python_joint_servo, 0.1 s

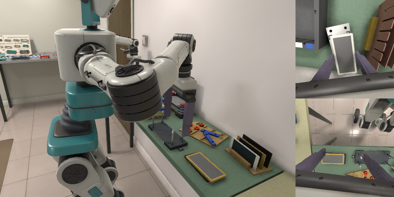R joints 100 85 -85 134 -79 100 -130, 299 -335 176, 0 0 -100, 0 100 0, 128. L joints 103 71 -120 51 105 -79 1, 427 665 74, 0 0 -100, -41 91 0, 69. Torso joints 345. Base. Camera 4 -863 500, 32 87 -37, 94 -33 2
right.servo_j([1.750, 1.488, -1.492, 2.340, -1.376, 1.744, -2.270])
right.gripper.move(0.128)
left.servo_j([1.797, 1.245, -2.103, 0.883, 1.827, -1.378, 0.014])
left.gripper.move(0.069)
torso.move(0.345)
base.move(0.000, 0.000, 0.000)

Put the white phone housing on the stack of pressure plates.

left.servo_j([1.787, 1.247, -2.100, 0.887, 1.829, -1.368, 0.014])
left.gripper.move(0.065)
